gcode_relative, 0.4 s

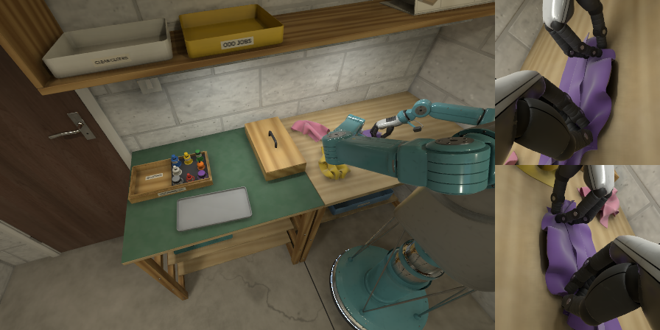R 528 -142 815, 1 1 -100, 62 78 2, 0, tips 16 41 123, 21 55 125, 4 55 124. L 531 0 815, 1 -1 -100, -61 79 -1, 0, tips 16 -41 122, 21 -55 124, 4 -56 124. Base. Camera -122 687 1609, 65 -14 -75, -28 -96 -6

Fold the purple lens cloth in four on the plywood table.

T1 G91 G1 X-0.4 Y-3.6 Z18.0
T2 G91 G1 X-1.0 Y4.2 Z17.6
